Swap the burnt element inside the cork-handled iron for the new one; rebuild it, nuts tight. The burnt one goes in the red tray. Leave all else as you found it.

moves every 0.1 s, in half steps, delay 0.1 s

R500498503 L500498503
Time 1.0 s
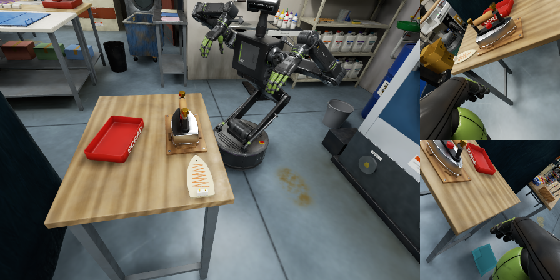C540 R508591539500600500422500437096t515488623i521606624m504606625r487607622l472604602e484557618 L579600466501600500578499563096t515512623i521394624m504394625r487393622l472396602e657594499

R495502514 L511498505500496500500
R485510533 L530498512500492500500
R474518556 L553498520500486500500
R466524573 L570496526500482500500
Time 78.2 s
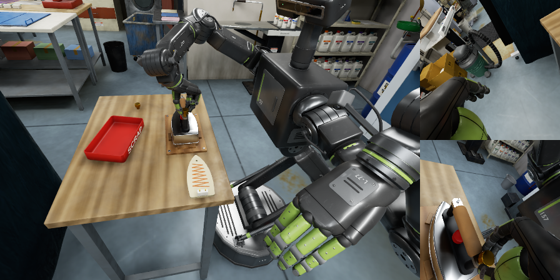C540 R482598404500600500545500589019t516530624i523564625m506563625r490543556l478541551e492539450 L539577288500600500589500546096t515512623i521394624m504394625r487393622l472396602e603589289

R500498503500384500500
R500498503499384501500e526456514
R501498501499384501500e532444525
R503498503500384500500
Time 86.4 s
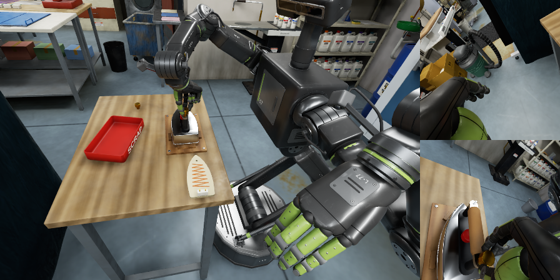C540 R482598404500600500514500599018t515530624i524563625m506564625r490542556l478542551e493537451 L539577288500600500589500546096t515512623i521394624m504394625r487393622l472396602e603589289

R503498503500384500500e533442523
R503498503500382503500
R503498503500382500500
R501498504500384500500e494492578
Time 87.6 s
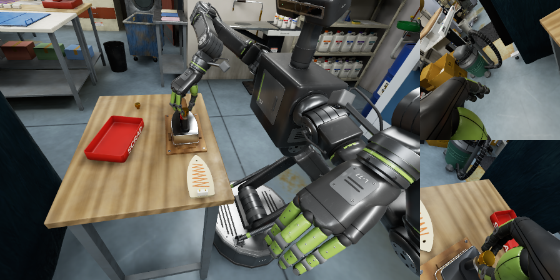C540 R482598404499600501432500427018t515530624i524563625m506564625r490542556l478542551e491546500 L539576289500600500589500546096t515512623i521394624m504394625r487393622l472396602e603589289

R499498501497458500500
hold
R499498501500496500500
Rt499516495r500501500
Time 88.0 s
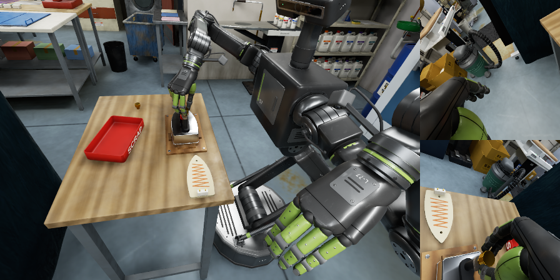C540 R482598404499600500453500412018t515530624i524563625m506564625r490542556l478542551e490549503 L539577289500600500589500546096t515512623i521394624m504394625r487393622l472396602e603589289

hold
Rt499514496i499493498m500493498
R499498501499502499500t500506498i499497499m500497499
R499498501500504500500t500499500i500501500m500501500r500499500
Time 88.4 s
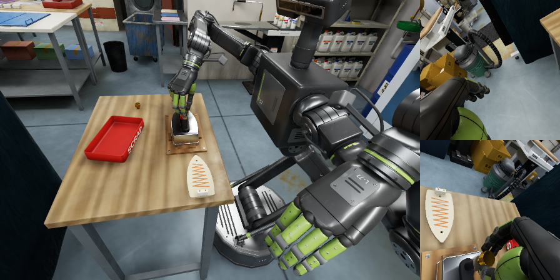C540 R482598404499600500453500411019t514530624i524563625m506564625r490543556l478542551e490549503 L539577289500600500589500546096t515512623i521394624m504394625r487393622l472396602e603589289

R499500501500514500500t500498500i500503500m500503500
R500500503500528500500t500496500i500505500m500505500
R501498501500546500500t500495500i500507500m500505500r500499502l500499501e505464474
R501498501500564500500i500505500r500499504l501498505
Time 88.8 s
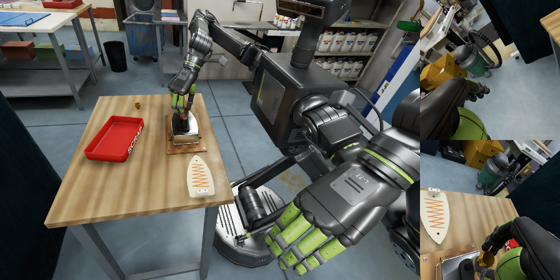C540 R482598404499600500440500420027t514526624i524567625m506568625r490542556l478542551e491545500 L539577289500600500589500546096t515512623i521394624m504394625r487393622l472396602e603589289

R501498501500584500500t501498500l500499503
R501498501500600500500r500499506l500499502e507442412
R500498500500610500500l501498503
R500498500500612500500r500500504
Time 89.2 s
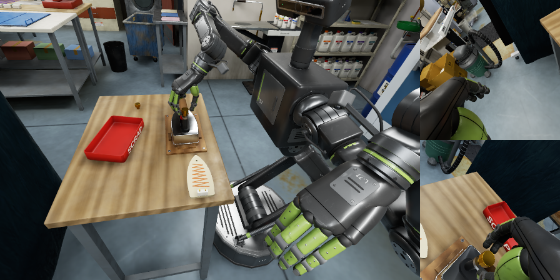C540 R482598404500600500404500473032t515523624i524571625m506570625r490540562l478540555e492534483 L539577289500600500589500546096t515512623i521394624m504394625r487393622l472396602e603589289

R500498503500612500500r500500502e516464388
R500500503500614500500r500500502l500500501
R500498503500614500500l500500501
R501500501501610499500e521492415
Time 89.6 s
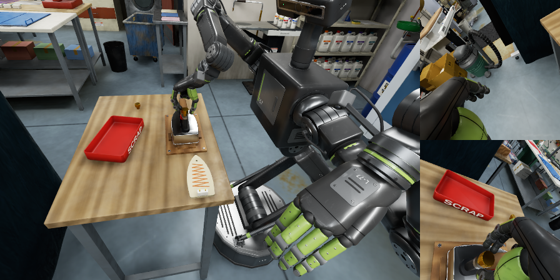C540 R482598404499600500416499554033t515523624i524571625m506570625r490540566l479538558e495530462 L539577288500600500589500546096t515512623i521394624m504394625r487393622l472396602e603589289

R499500501499610499500l500501501
R500498500499610501500e488536449
R500500503500612500500e471556467
R499500504501610499500
